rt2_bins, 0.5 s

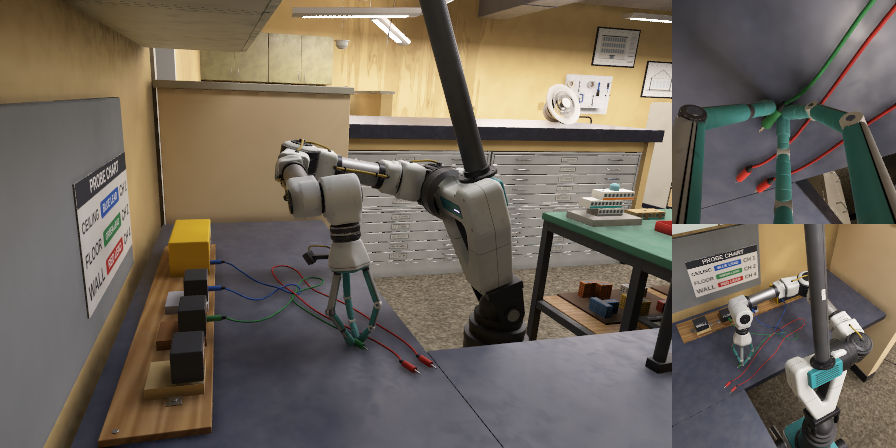R 425 199 751, -13 13 -98, -83 -56 3, 4, tips 0 -17 198, 3 2 199, -5 2 200. Base. Camera 624 1034 1223, -17 -95 -26, -99 16 3

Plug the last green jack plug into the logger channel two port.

0 129 125 146 128 128 128 204 128 130 127 127 127 127 130 127 126 128 128 128
